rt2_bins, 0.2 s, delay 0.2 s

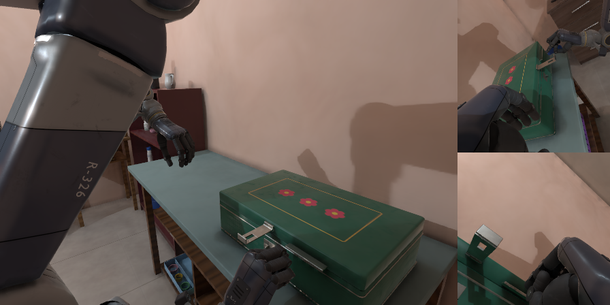R 312 -191 117, 99 -1 -14, 14 0 99, 0, tips 22 46 82, 17 49 125, 6 43 77, -10 40 67, -22 39 62. L 271 204 224, 6 -16 -99, -33 93 -17, 41, tips 15 -19 124, 21 -75 125, 4 -75 125, -12 -75 122, -28 -77 109. Base. Camera 6 -454 450, 55 79 -28, 81 -58 -3

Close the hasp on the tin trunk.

0 126 130 139 127 147 133 255 128 128 128 128 128 128 128 128 128 128 128 128 128 128 128 128 128 128 128 128 128 146 128 128 128 128 128 128 128 128 128 128 128 128 128 128 128 128 128 128
